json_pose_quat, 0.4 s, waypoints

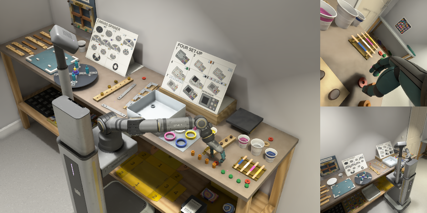R 261 -577 892, 0 0 -100, 0 -100 0, 35, tips 13 16 104, 20 63 105, 6 63 105. Base. Camera -929 -1239 2248, 60 52 -61, 65 -76 -1
{"arm": {"position": [0.261, -0.577, 0.892], "rotation": [0.000, -1.000, 0.001, -0.002], "gripper": 0.035, "thumb": [0.013, 0.016, 0.104], "index": [0.020, 0.063, 0.105], "middle": [0.006, 0.063, 0.105]}, "base": [0.000, 0.000, 0.000]}

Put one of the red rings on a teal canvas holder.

{"arm": {"position": [0.262, -0.577, 0.861], "thumb": [0.013, 0.015, 0.104]}}
